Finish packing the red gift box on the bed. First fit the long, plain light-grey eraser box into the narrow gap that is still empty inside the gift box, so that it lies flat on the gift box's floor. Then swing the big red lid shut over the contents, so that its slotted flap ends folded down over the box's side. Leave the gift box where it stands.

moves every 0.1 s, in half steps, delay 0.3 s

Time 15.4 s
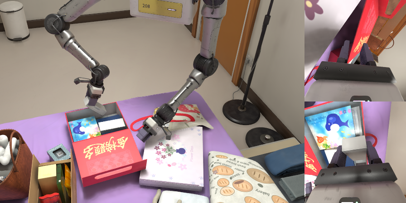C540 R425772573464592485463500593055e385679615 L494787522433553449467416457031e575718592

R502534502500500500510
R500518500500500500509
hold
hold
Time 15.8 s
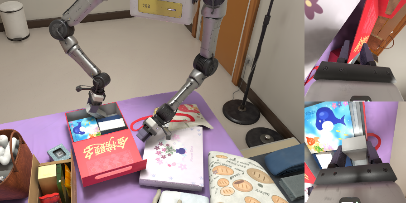C540 R425784573464592485463501593055e391686613 L494787522433553449467416457031e575718592

hold
hold
hold
hold
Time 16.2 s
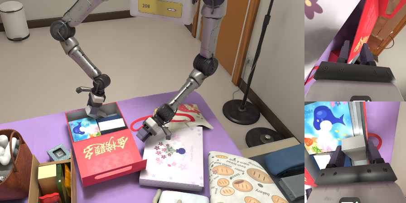C540 R425785573464592485463501593064e392687613 L494787522433553449467416457031e576718592

hold
R479464491
R457434489502498500500e454446505
R441456512504498494500
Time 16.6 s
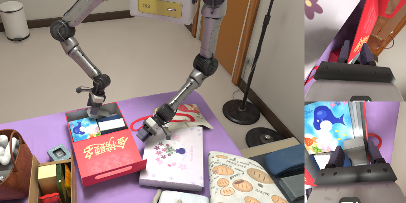C540 R425785573464592485463501593064e392687613 L494787522433553449467416457031e576718592

R440504538505500486500
R462536540507500484500
R487548523507500484500
R509552509507500482500
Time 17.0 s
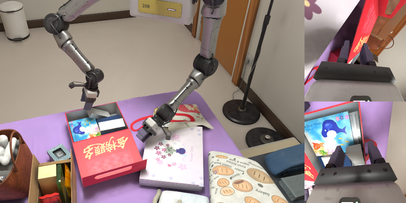C540 R414778575469594487463500593064e383677617 L493787522432553449467416457031e576718591

R522550507507500482500
R531542512507500482500
R537532518507500484500
R531520516505500488500
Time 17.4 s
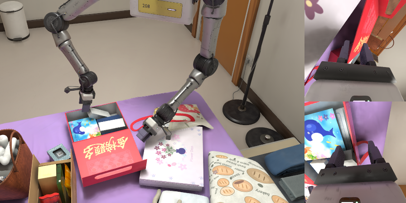C540 R414787579480598492463500593064e384678617 L494787522433553449467416457031e576718592

R521508511503500490500 L498502498
R506490502 L487508489
R494470494502500498500 L475516480498502500500
R477444479 L466520474
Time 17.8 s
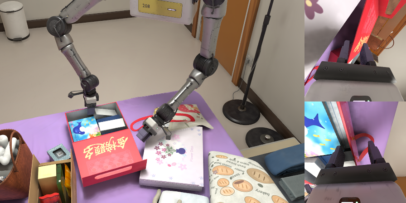C540 R420793582490599496463500593064e387682616 L494787522433553449467416457031e575718592

R464426466 L470522474
R455420459 L473520482
R455428461 L479516485
R472456474 L490510493
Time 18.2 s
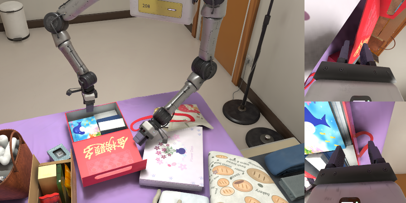C540 R418785579492600497463500593064e384678616 L489791518432553449466416458031e572717583

R489486491
hold
R502502504 L502500502
hold
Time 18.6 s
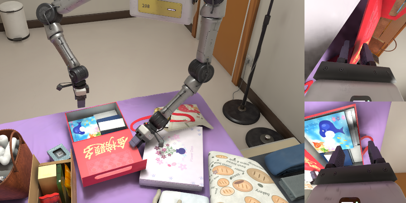C540 R411773572492600497463500593064e378668617 L485794515432553449466416458031e568716574

hold
hold
L498500500
hold
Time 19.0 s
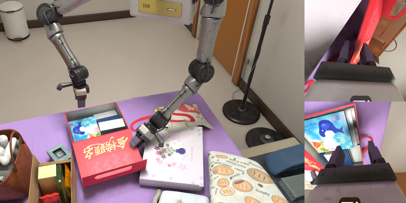C540 R411773573492600497463500593064e378668617 L485794515432553449466416458031e568716574

hold
hold
hold
R480492529500500500521 L500488498492510493497
